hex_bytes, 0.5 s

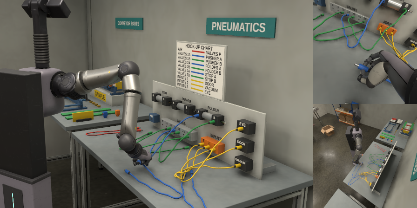R -65 618 1482, -21 87 45, 91 0 42, 3, tips 13 27 90, 17 47 92, 5 38 53, -9 36 47. Base. Camera 1488, 0 23 97, 100 -1 0

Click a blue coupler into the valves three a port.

86D7F381D7F57FC810FF07FE80E8078047EE802800800800800800800800800800
